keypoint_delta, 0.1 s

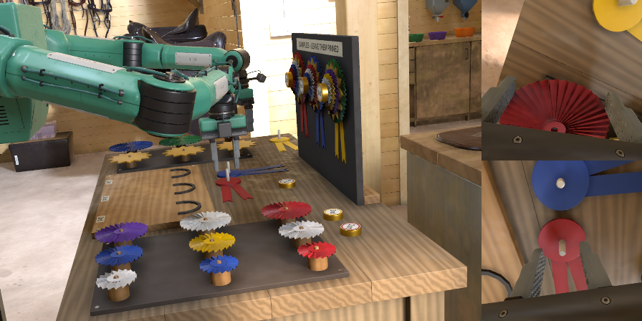R -65 354 1368, 1 100 -1, 99 -1 15, 40. L -23 341 1805, 0 100 0, 42 -1 -91, 103. Base. Camera 1281, -2 24 97, 100 8 0

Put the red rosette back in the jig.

R500515500 L500500500497500506503500494 B500500500
